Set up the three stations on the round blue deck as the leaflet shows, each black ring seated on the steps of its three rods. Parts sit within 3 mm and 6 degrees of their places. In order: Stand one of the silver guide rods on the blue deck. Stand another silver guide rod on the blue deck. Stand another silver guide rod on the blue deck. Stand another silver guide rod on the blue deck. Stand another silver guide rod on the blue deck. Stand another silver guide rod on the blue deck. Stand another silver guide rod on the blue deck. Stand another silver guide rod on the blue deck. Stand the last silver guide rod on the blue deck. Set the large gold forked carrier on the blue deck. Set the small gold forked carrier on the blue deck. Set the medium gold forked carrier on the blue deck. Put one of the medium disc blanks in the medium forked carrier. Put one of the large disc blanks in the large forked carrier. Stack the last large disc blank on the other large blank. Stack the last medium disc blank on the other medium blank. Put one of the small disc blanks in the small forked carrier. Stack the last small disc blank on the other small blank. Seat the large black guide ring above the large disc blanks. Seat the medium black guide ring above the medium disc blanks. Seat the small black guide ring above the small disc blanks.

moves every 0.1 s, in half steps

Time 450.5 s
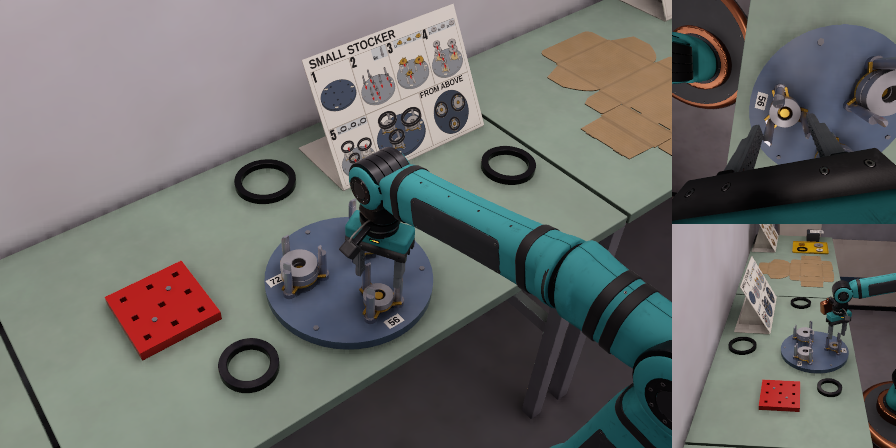C544 R513744475500600500409500542062

R578368538
R612402554
R636442567
R649470574
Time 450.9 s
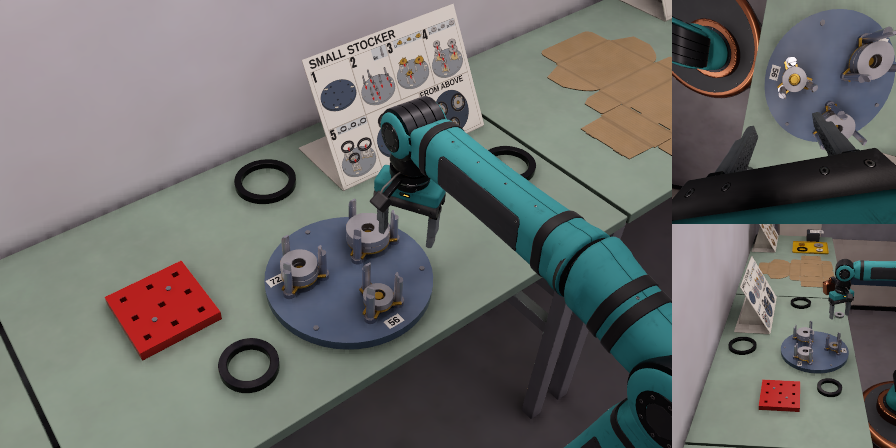C544 R527726483499600500409499542077

R658488577
R662498578
R666506579
R666512579
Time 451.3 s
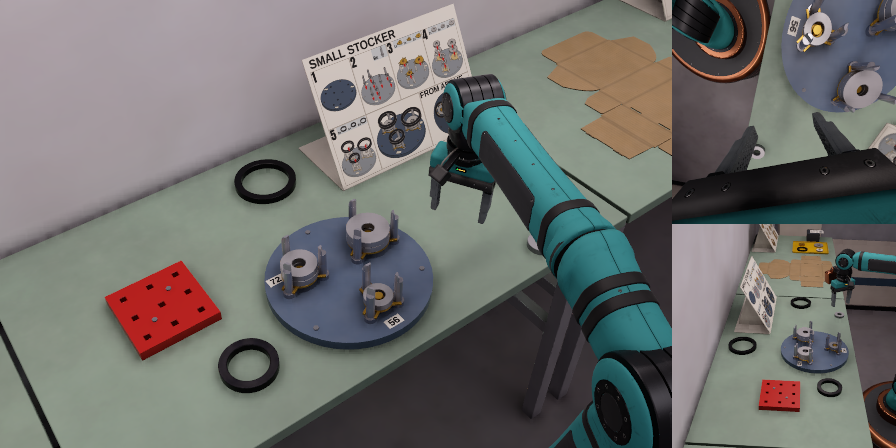C544 R551725495499600500409499542077

R665524581
R662536578
R656558575
R648578570
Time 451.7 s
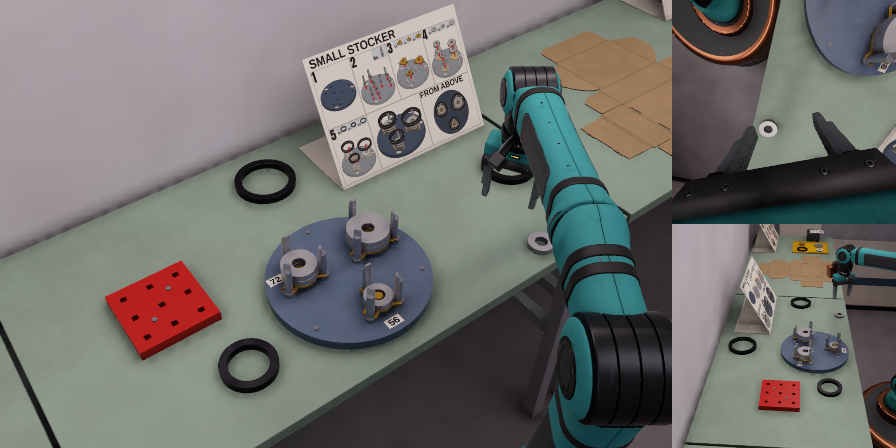C544 R576730508499600500409499542077

R629606560
R606626549
R574634533
R547626521
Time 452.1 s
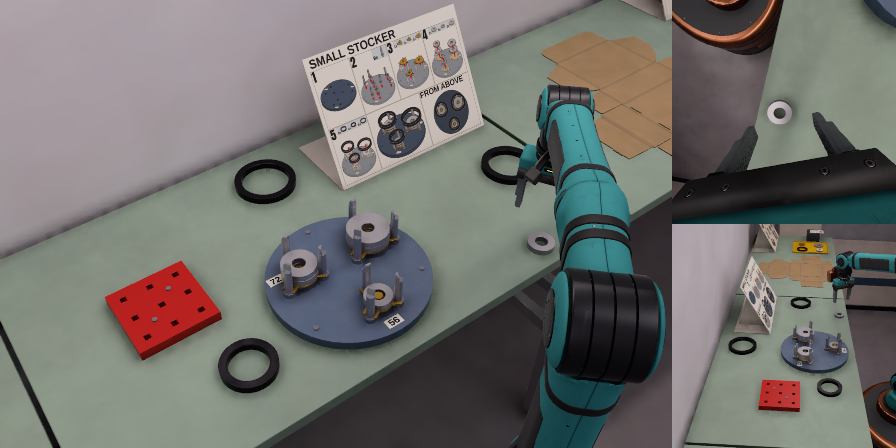C544 R594747517499600500409499542077

R523602508
R510574501
R504546499
R501526499
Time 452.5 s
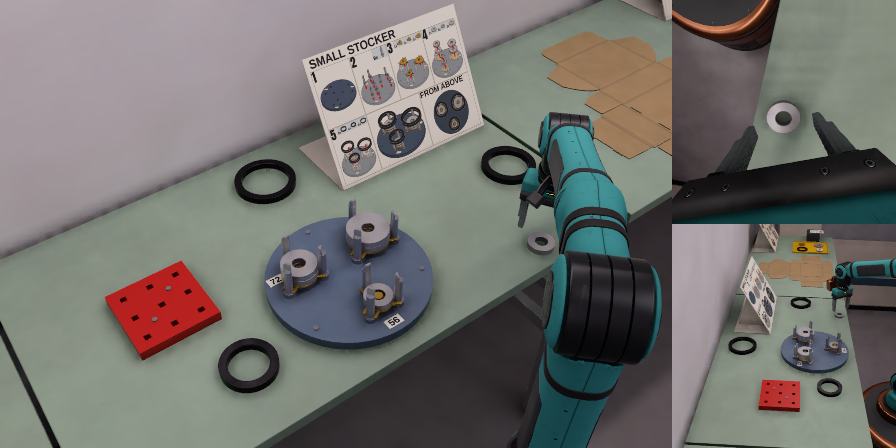C544 R597761518500600500409500542077

hold
R499504499
hold
hold
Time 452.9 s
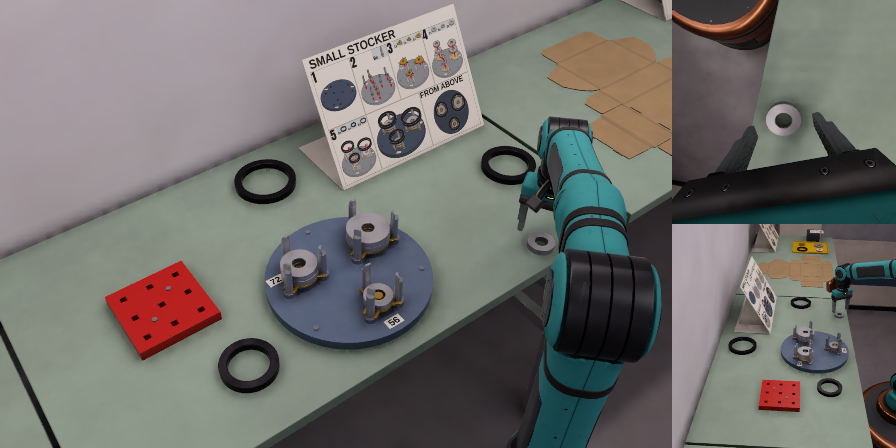C544 R597763518500600500409500542077

hold
hold
R500518497
R503536497
R503544497
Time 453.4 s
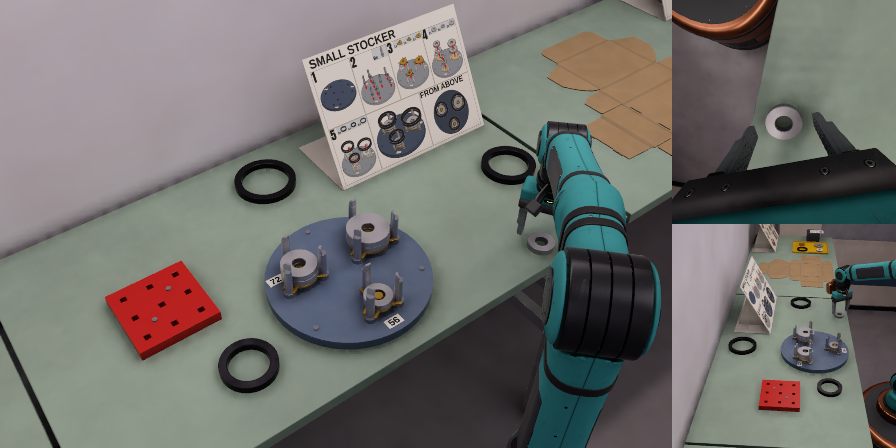C544 R597767518500600500409500542077

R501540499
R500528497
R500518497
hold
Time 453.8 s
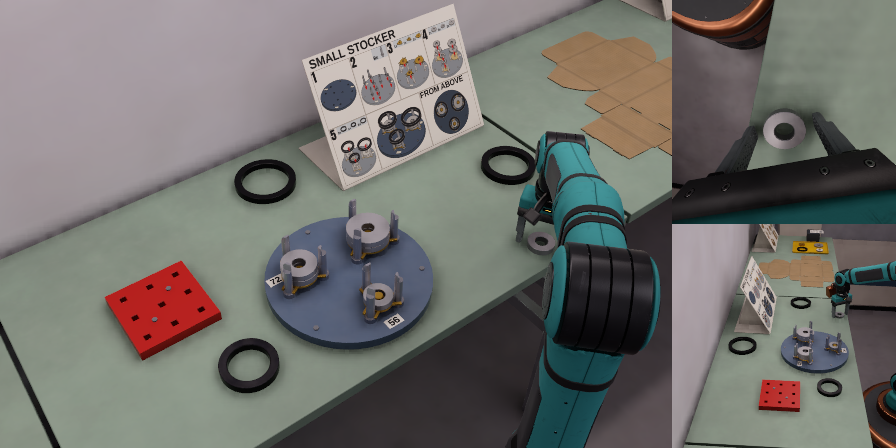C544 R597771518500600500409500542077

R500502500500500500460
R500500500500500500460
R500500500500500500460
R499498499500500500490
R500498497500500500490
R500498497500500500490
hold
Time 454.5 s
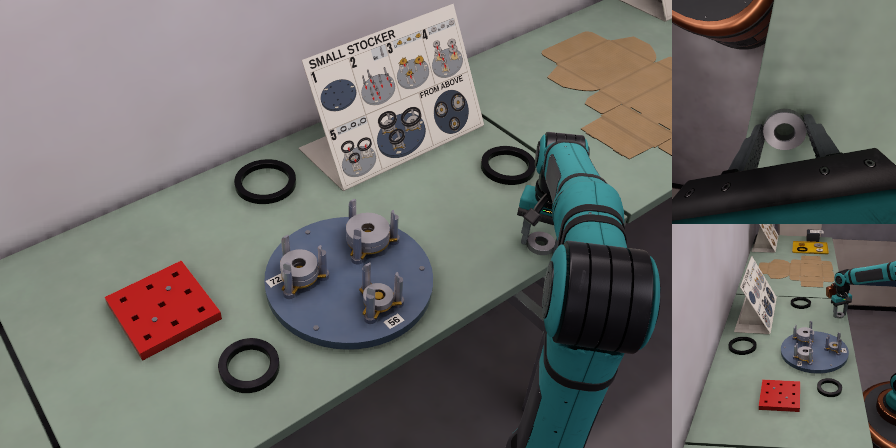C544 R598772518500600500409500542055

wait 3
R499476499
R497448497
R491404494
R479372487
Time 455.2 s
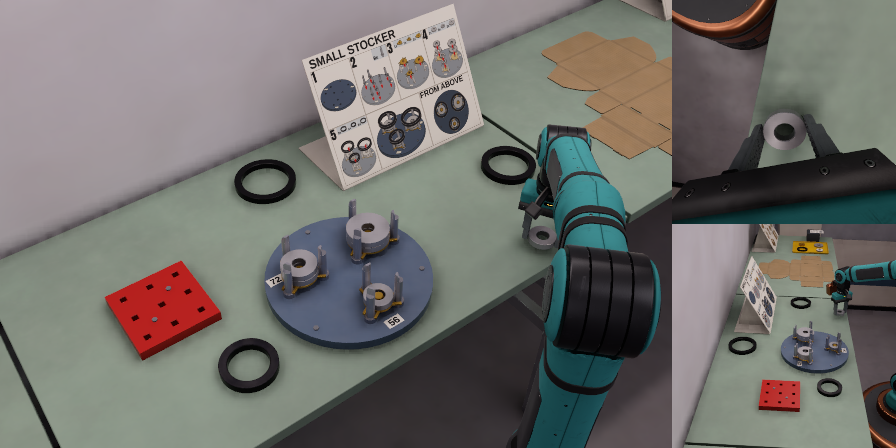C544 R597766518500600500409500542055

R456352476
R430352462
R402368448
R379388437
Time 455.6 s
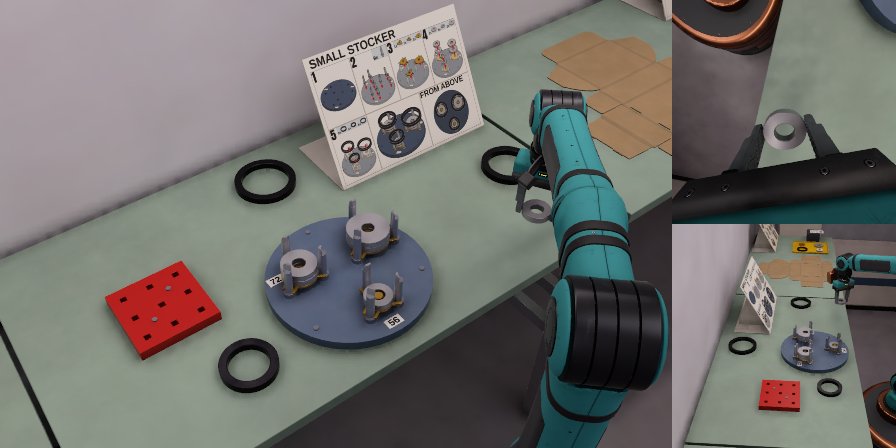C544 R588743514501600500409501542055

R361414427
R350436422
R345458418
R341472416
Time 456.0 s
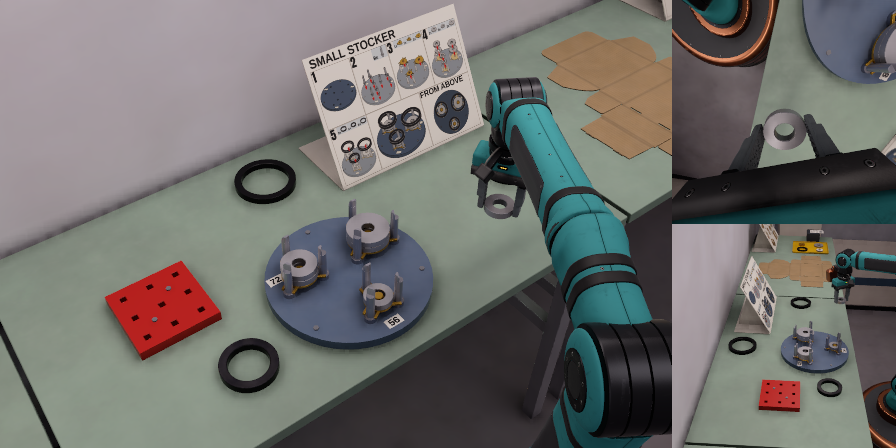C544 R566731502501600500409501542055

R340484415
R337492415
R340498415
R341500416
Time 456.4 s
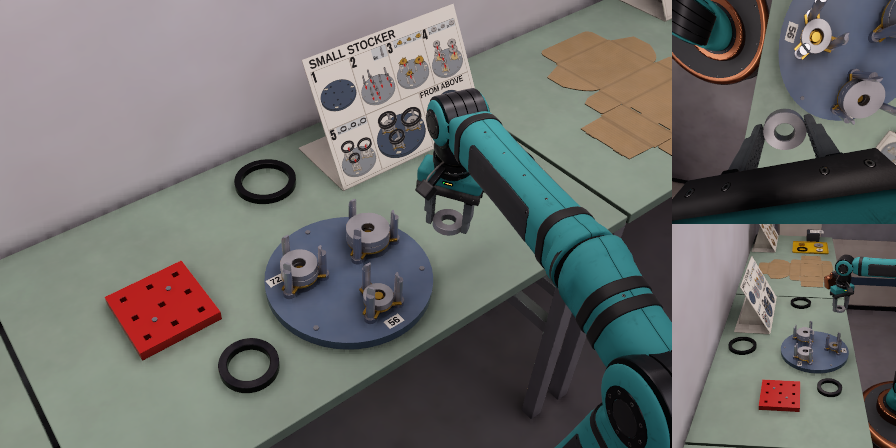C544 R540730489501600500409501542055

R342502418
R347508419
R381532436
R422558457
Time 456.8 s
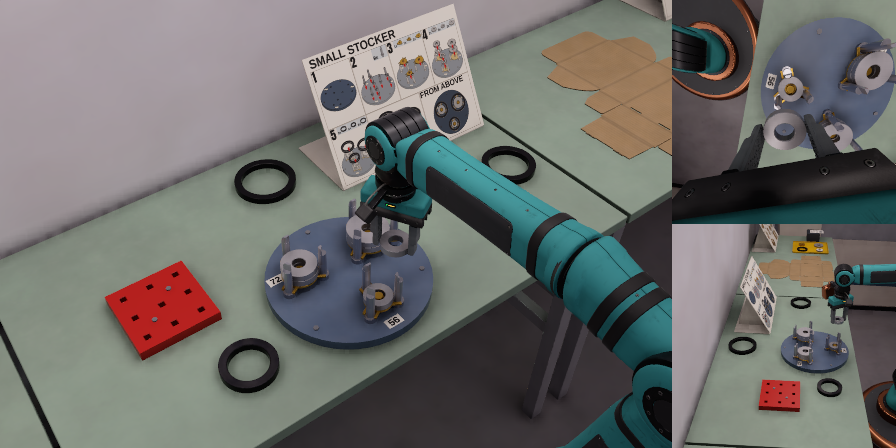C544 R517731477501600500409501542055

R462568476
R484560490
R494542494
R499524499
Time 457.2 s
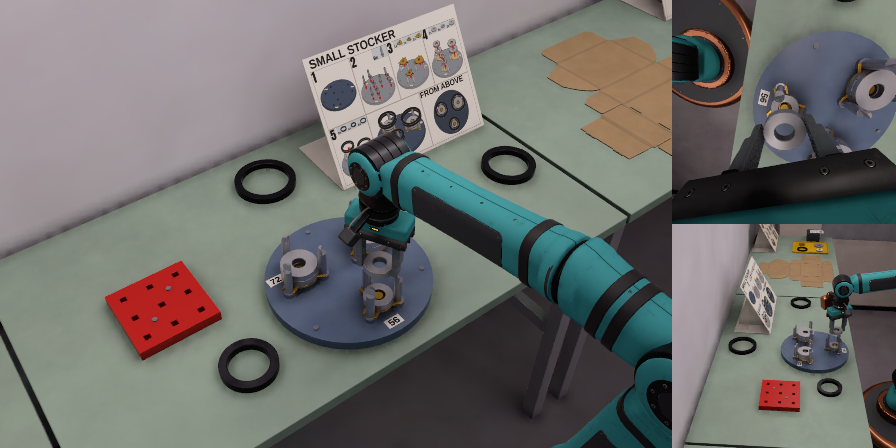C544 R512741475500600500409500542055

R499512499
hold
hold
hold
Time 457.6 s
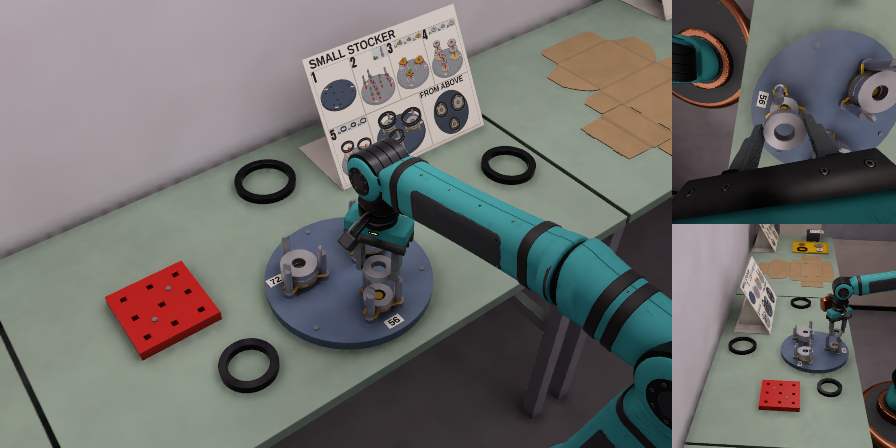C544 R512742475500600500409500542055

R501508499
R501520499
R501532499
R501542499
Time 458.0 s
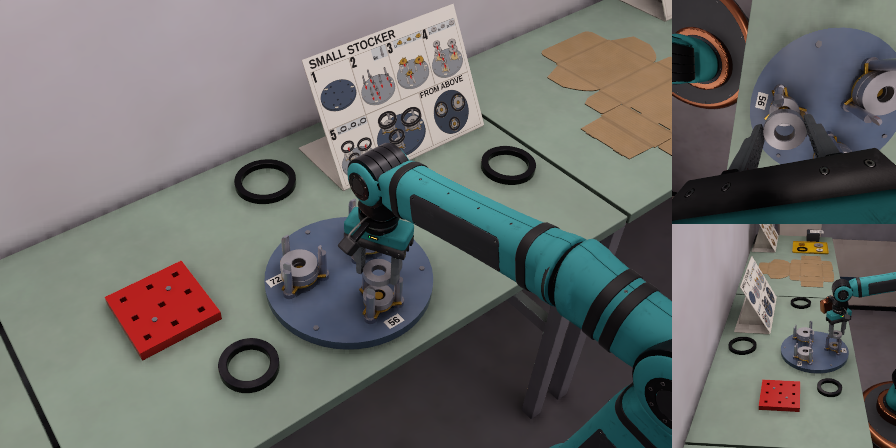C544 R512746475500600500409500542055

R501554499
R501562499
R501558499
R501544499
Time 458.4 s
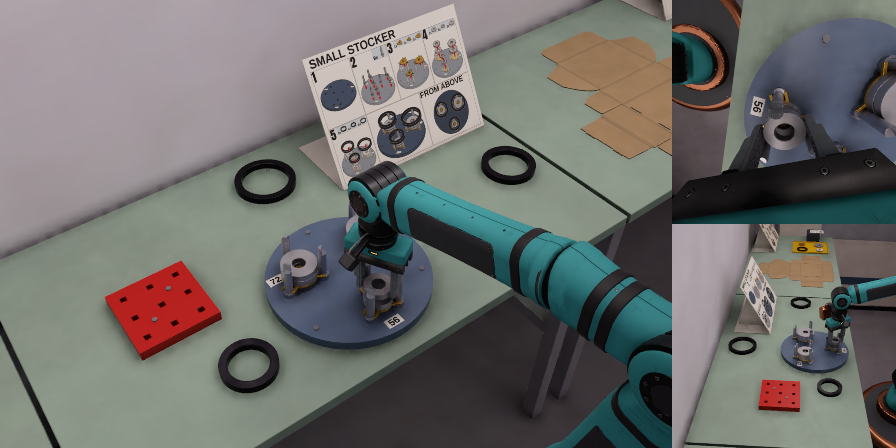C544 R512755475500600500409500542055

R501528499
R501516499
hold
hold
hold
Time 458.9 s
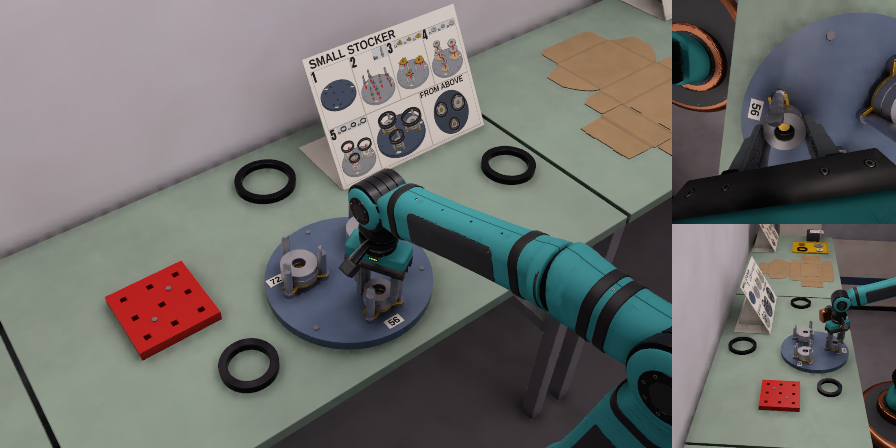C544 R512758475500600500409500542055

R500500497500500500514
R500500497500500500507
hold
hold
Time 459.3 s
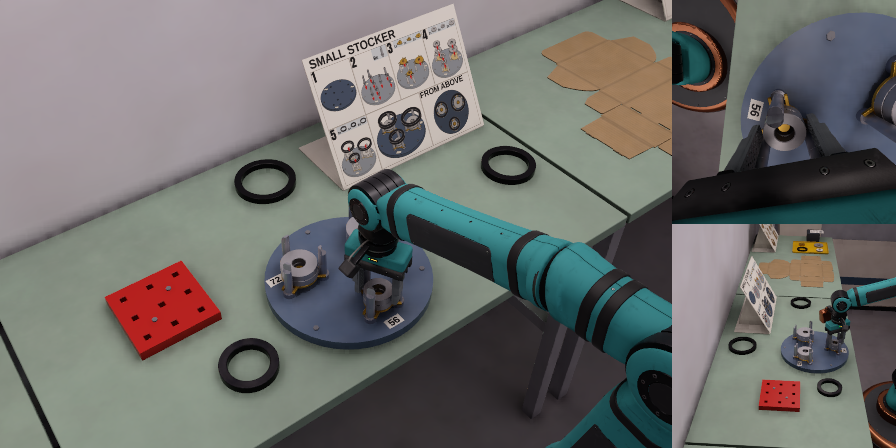C544 R512758475500600500409500542062

R501486499
R501464499
R500430500
R499392501
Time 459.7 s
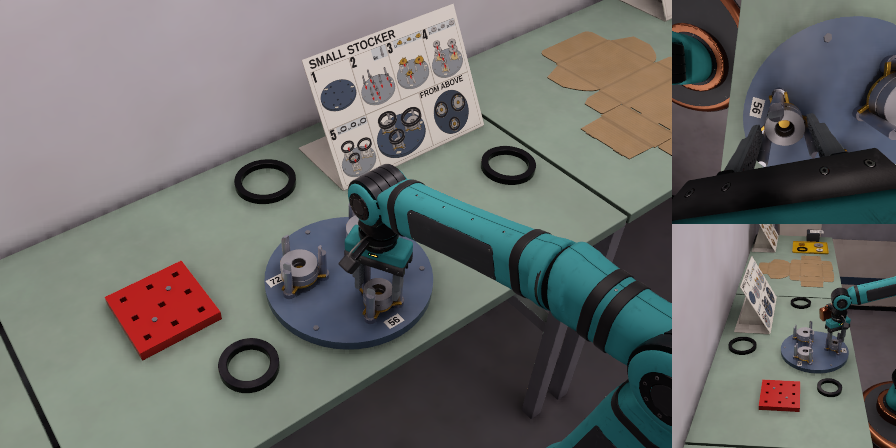C544 R512754475500600500409500542062

R483378523500508500500
R458386557500522500500
R431416595500536500476
R412450621500546500500
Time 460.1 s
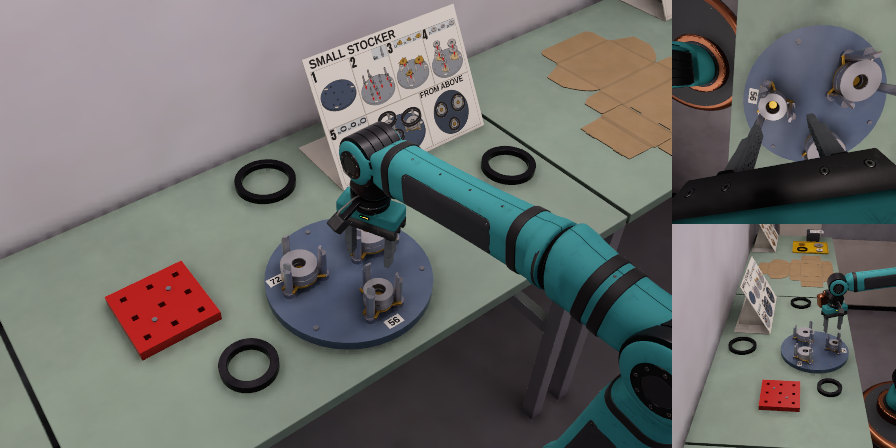C544 R507736482500600500413500550058

R403478635500550500500
R398492641500552500500
R396498642500552500500
R396500642500554500500
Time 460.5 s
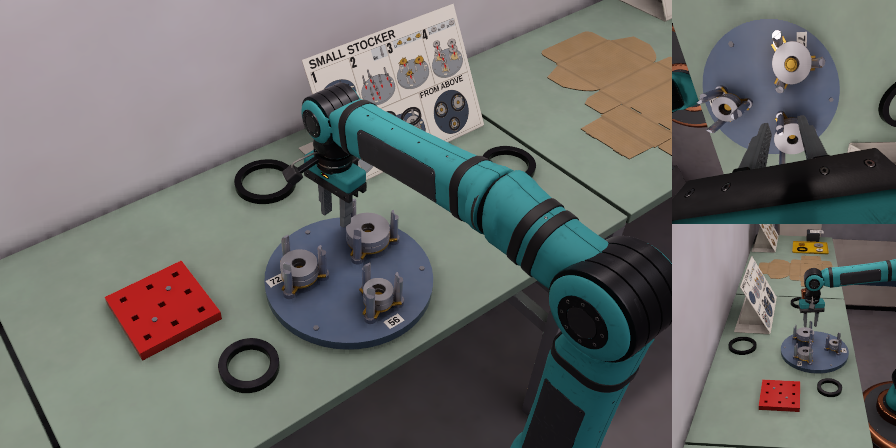C544 R491733504500600500430500572038

R396500642500554500500
R398500644501554501500
R398500644501552501500
R399500642501552501500
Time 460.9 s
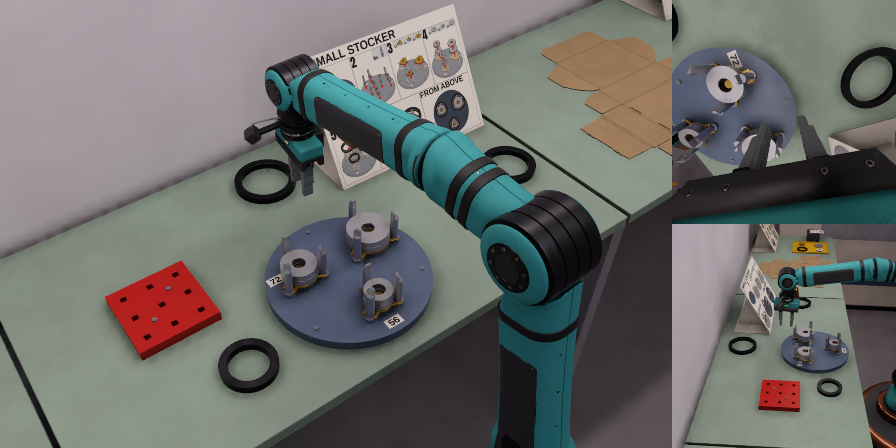C544 R475734526500600500454500589038

R399510639501552501500
R403526635501550501500
R417558618501544501500
R436598591501534501500
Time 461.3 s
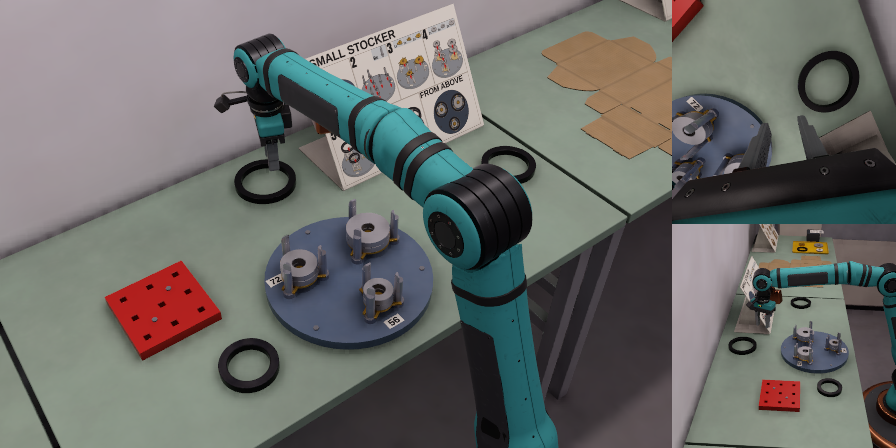C544 R459737548500600500480500598038

R459622558501522501500
R479624533501514501500
R492602514
R499576504
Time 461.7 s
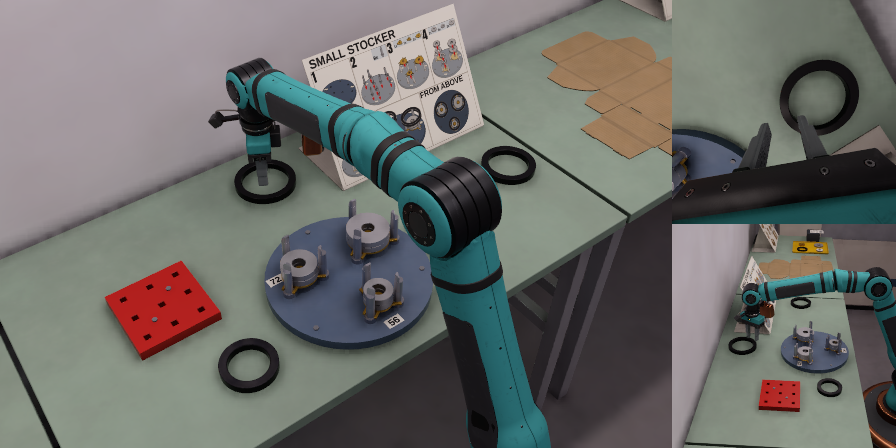C544 R453756556500600500491500600038

R500548500500500500500
R501528499
R501514499
hold
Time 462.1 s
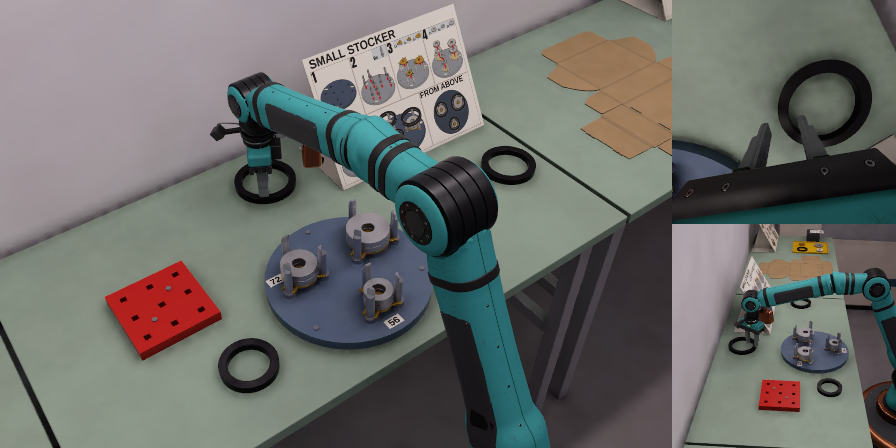C544 R453763556500600500491500600038

hold
hold
hold
R503516500
R506534500
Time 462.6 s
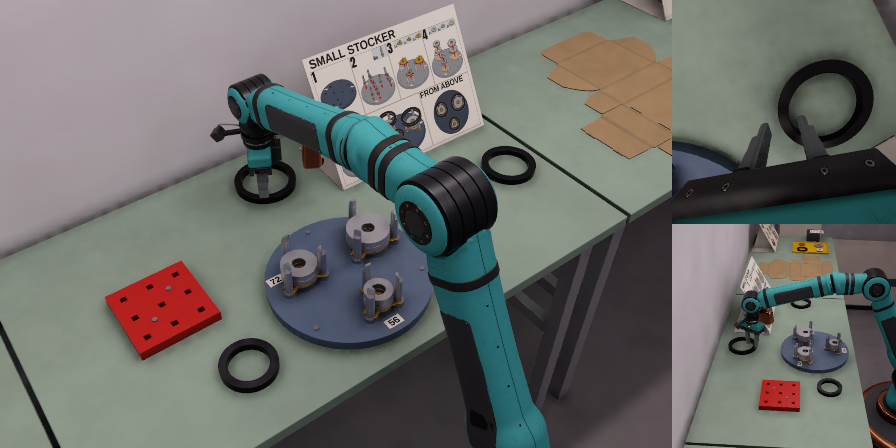C544 R453764556500600500491500600038

R506544500
R504540499
R501528499
R501516499
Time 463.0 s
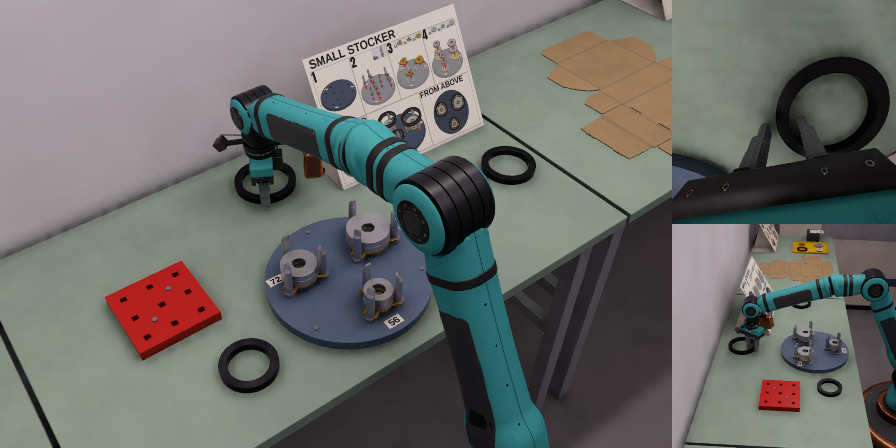C544 R453771556500600500491500600038

R501508499
R503500500500500500462
hold
hold
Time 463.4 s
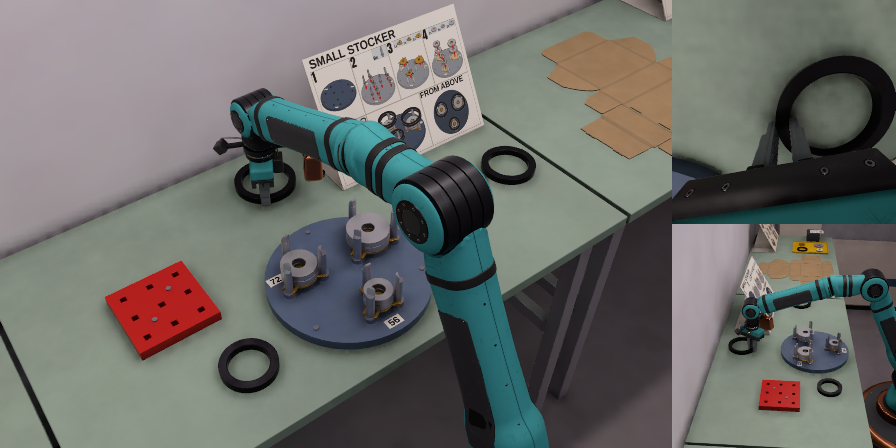C544 R453772556500600500491500600016

hold
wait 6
R504470499
R504442499
R507396496
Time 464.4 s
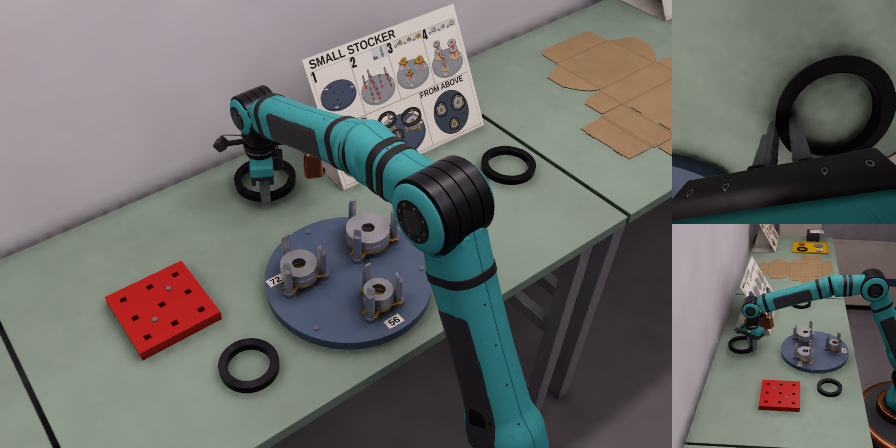C544 R454769556500600500491501600016

R513362490501498501500
R530342476501494501500
R551340457501488501500
R580358436500482500500
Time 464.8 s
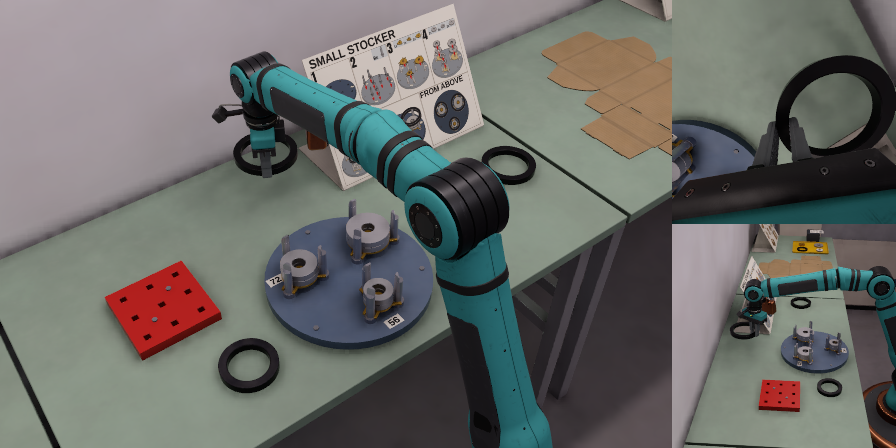C544 R457747553500600500488500599016

R604382417500476500500
R624416400500472500500
R635442389500468500500
R642466384501468499500
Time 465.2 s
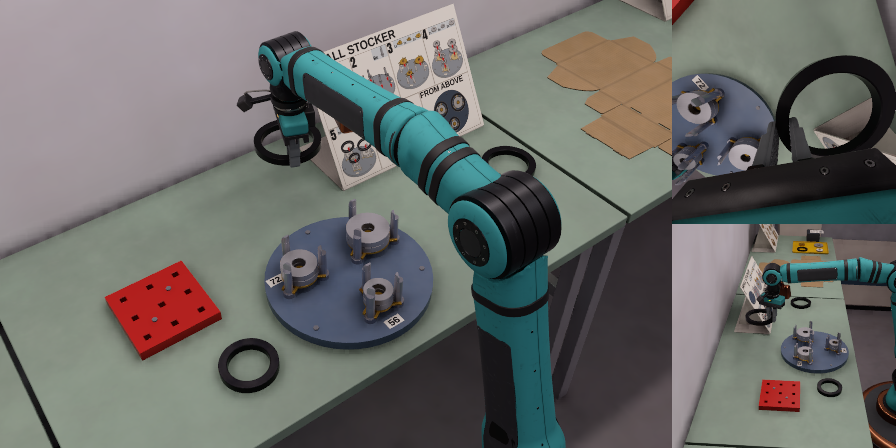C544 R475731539499600500474500597016

R645482384501466499500
R645492382501466499500
R645496382500466500500
R646500380500466500500
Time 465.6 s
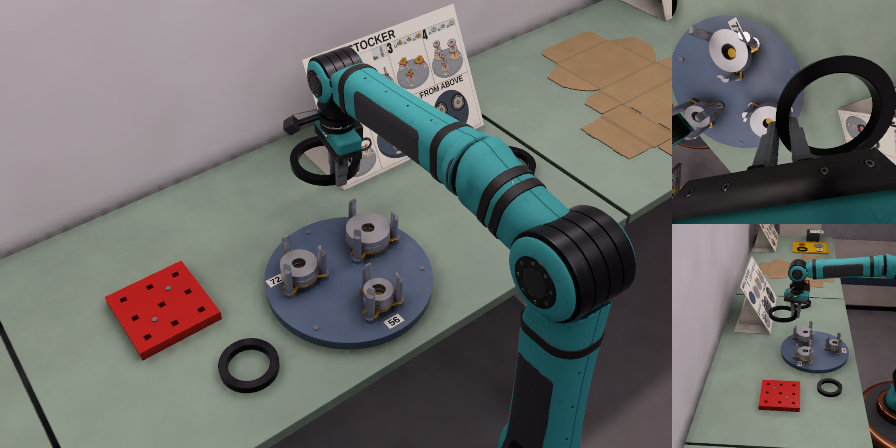C544 R497730521499600500456500590016

R639506387500468500500
R610532412500476497500
R572556441500484497500
R538564470
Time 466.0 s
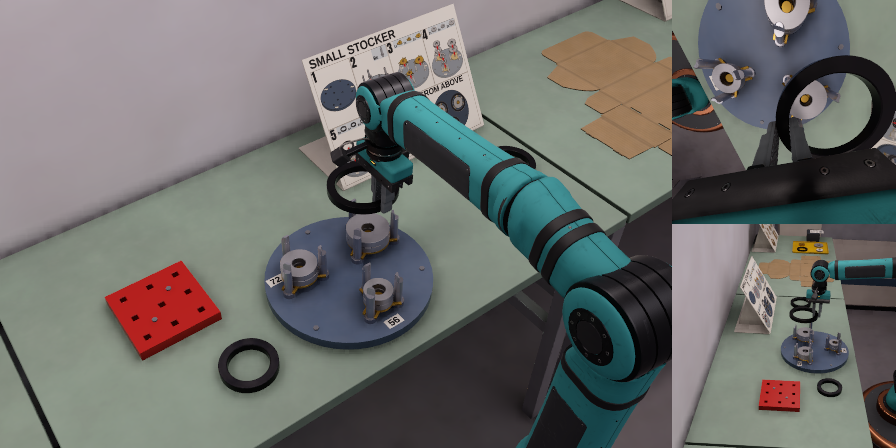C544 R516734506500600500444500583016

R517556486
R507538493
R501522496
hold
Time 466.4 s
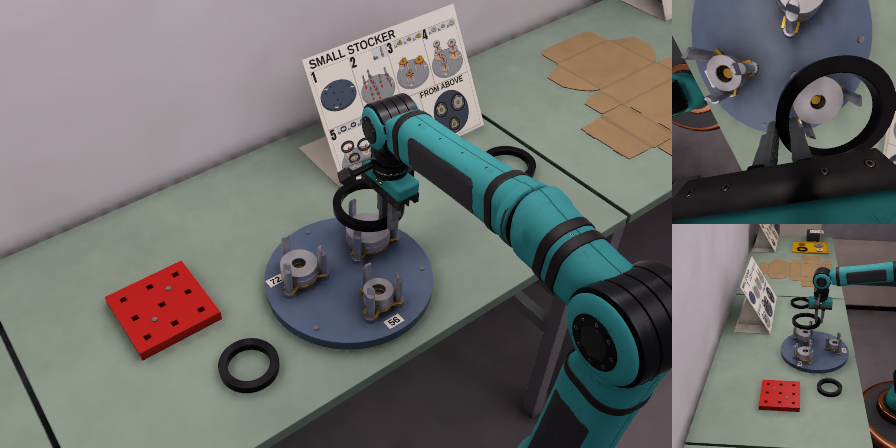C544 R518742504500600500442501582016

hold
R500498500501500501500
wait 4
R500498497
hold
hold
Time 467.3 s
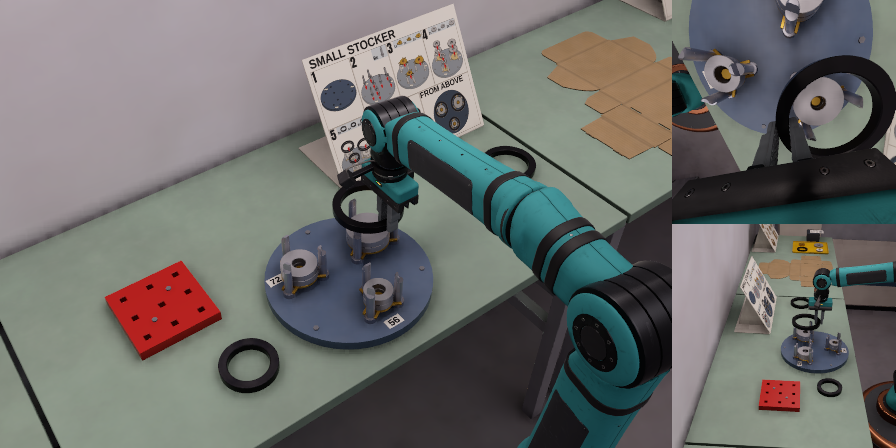C544 R518742504500600500442500582016

R500510497
R500522497
R500532497
R501534499
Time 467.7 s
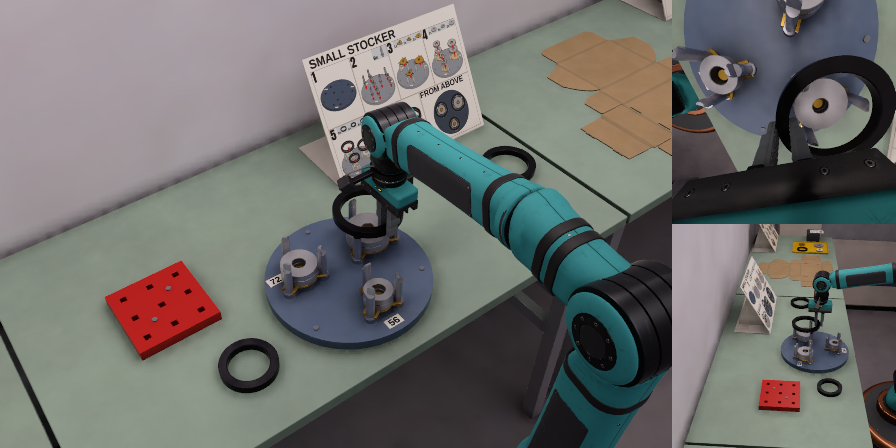C544 R518746504500600500442500582016

R501526499
R501516499
R501508499
hold
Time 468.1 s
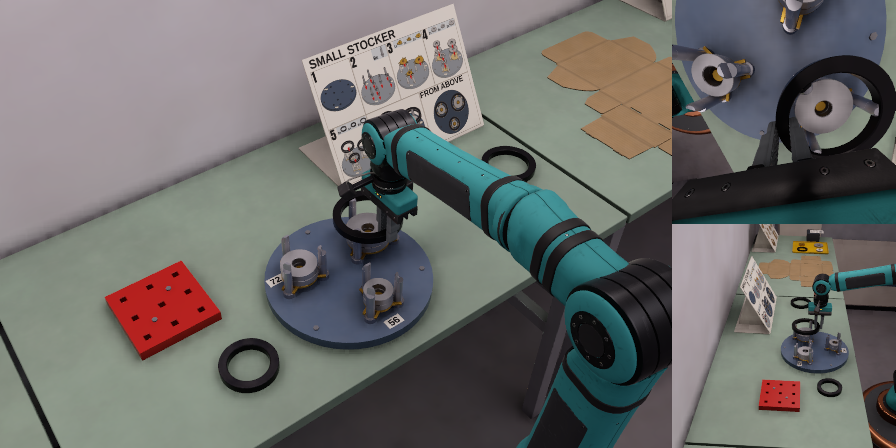C544 R518749504500600500442500582016

hold
R501500499500500500514
R501500499500500500507
hold
